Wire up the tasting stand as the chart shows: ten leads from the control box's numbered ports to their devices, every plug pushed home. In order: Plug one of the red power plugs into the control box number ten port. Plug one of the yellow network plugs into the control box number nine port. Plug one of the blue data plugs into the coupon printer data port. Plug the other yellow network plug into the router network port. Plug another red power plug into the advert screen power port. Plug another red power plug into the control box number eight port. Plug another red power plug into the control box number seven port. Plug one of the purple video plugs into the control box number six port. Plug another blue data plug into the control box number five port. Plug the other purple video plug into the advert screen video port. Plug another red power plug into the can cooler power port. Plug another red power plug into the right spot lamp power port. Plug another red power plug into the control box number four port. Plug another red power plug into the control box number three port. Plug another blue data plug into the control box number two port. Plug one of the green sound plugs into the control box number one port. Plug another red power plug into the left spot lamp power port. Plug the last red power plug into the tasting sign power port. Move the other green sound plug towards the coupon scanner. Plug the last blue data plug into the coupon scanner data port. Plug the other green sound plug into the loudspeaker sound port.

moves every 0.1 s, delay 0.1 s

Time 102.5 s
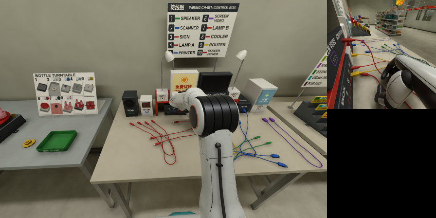C537 R568649418532585542580500440007t524546654i525587657m509561605r486557594l470555584e530552316 E497537

hold
R500501499
R501503498
R501505498
R501505499
R501504499
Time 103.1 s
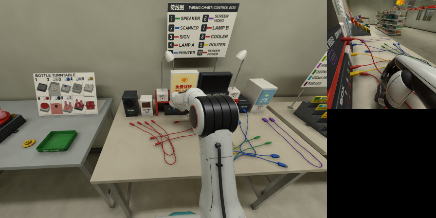C537 R568650418532585542580500440007t524546654i525587657m509561606r486557594l470555584e530552317 E497537

R501503499
R500503499
R500504499
R500504499i499500500
R500504499
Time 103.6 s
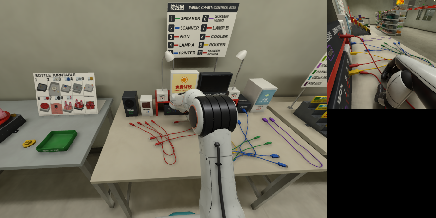C537 R569653418532585542580500440007t524546654i525587657m509561606r486557594l470555584e530553318 E497537

hold
R500499499
hold
Rr499500501
hold
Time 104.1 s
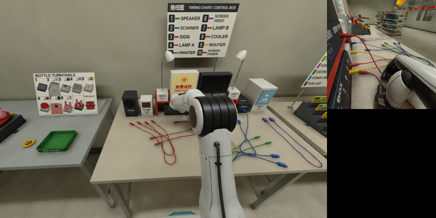C537 R569653418532585542580500440007t524546654i525587657m509561606r486557594l470555584e530553318 E497537

hold
hold
Rt500501500i500499500
Rt500505500i501495500
Rr501500500
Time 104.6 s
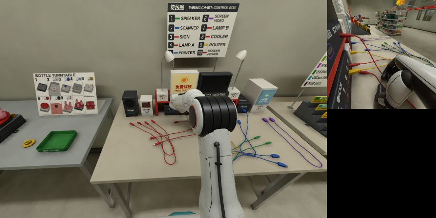C537 R568653418532585542580500440006t525547654i525587657m509561606r485557594l469555585e530553318 E497537

R501501499i501495500
Rt500503500i500495500
Ri500495500
R500500500t500503500i500495500
Rt500504500i501495500
